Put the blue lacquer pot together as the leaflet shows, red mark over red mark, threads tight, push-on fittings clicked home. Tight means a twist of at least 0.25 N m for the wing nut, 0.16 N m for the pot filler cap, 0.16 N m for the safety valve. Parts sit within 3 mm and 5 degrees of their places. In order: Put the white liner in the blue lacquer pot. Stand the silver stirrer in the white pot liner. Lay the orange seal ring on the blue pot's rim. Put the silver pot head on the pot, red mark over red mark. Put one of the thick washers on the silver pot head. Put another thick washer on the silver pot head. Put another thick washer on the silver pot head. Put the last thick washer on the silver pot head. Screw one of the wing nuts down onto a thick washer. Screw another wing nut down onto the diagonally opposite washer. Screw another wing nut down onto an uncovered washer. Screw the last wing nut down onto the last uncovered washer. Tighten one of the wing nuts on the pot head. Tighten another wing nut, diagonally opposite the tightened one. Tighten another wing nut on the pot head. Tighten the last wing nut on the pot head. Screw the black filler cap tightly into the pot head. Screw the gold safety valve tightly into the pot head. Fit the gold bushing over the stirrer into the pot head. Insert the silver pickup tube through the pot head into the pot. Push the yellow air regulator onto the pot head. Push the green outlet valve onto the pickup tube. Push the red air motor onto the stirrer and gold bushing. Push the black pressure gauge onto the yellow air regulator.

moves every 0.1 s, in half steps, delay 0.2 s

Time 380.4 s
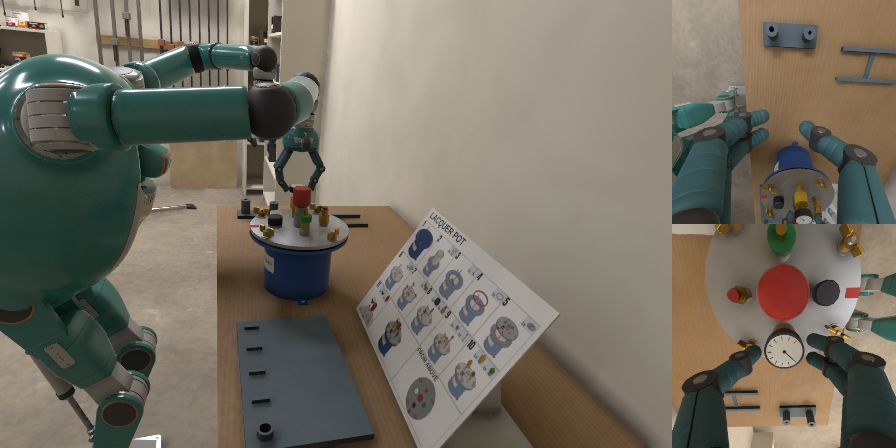C521 R484578509499600498404498473049t500466646i512533647m488533647e474524437 L452565574500600500597500524033t500526646i512476647m488475647e390511615

R500446496
R496434477
R494434454t500496500i500504500m500504500
R494454428t500487500i500512500m500512500
R492476409500500500500t500485500i500515500m500515500
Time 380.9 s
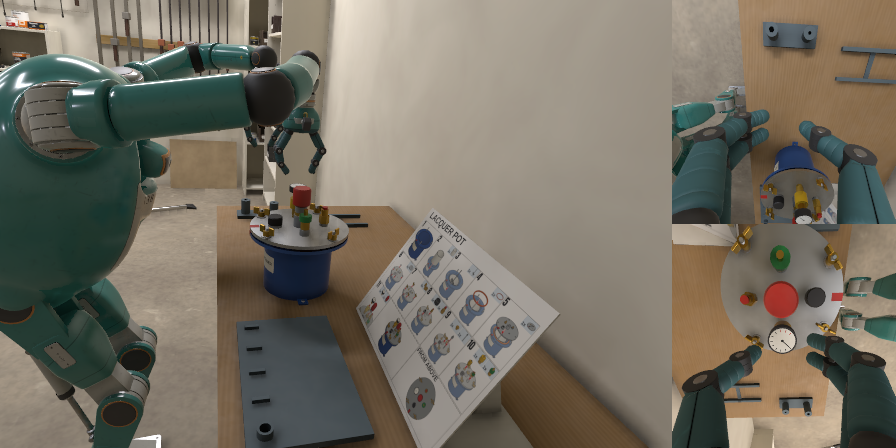C521 R483563504499600498404499473050t500466646i512533647m488533647e473517432 L452565574500600500597500524033t500526646i512476647m488476647e390511615

R490488401
R490488401500500500500i500506500m500506500
R488488402
R488488402501500502500
R490488401
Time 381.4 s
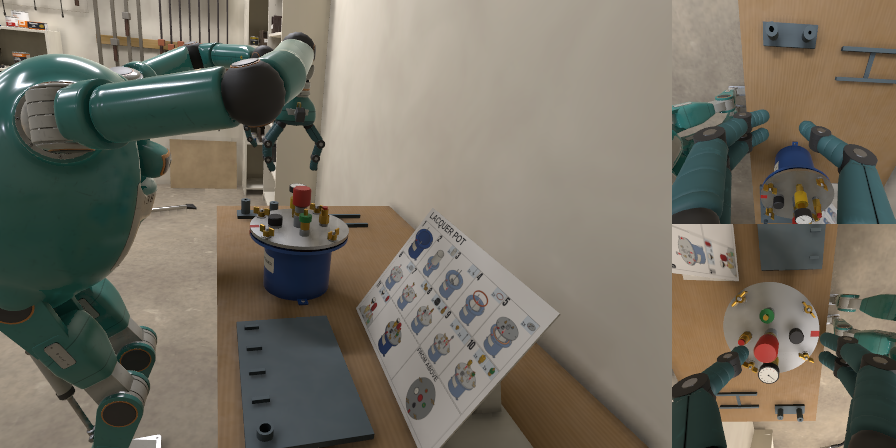C521 R481558478500600499404500473079t500451646i512548647m488548647e470515407 L452565574500600500597500524033t500526646i512476647m488475647e390511615

R491488403500500500500
R491488403
R491488407500500500500
R492490420
R492492435
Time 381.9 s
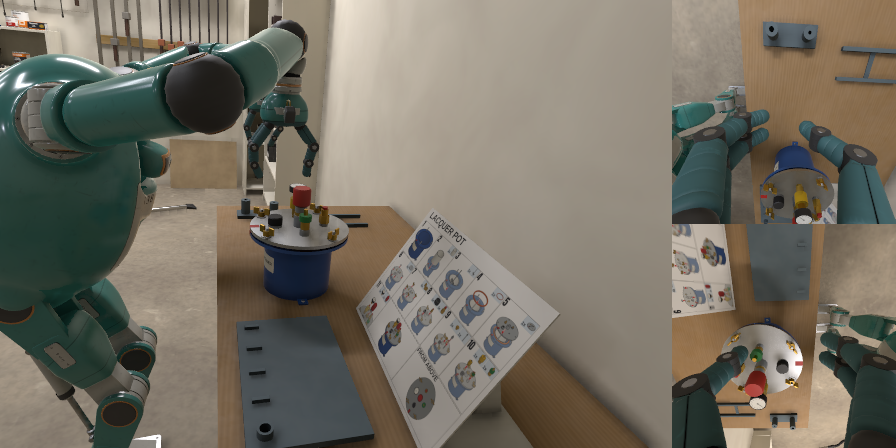C521 R478555452500600500404500473080t500451646i512548647m488548647e458515382 L452565574500600500597500524033t500526646i512476647m488475647e390511615

R495494456
R499498474
R499500489
hold
hold
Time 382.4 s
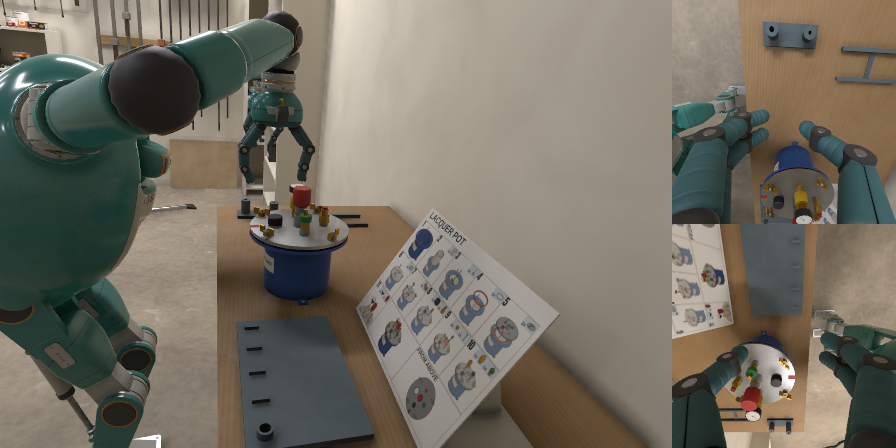C521 R477554441500600500404500473080t500451646i512548647m488548647e450514374 L452565574500600500597500524033t500526646i512476647m488475647e390511615

hold
hold
hold
hold
hold
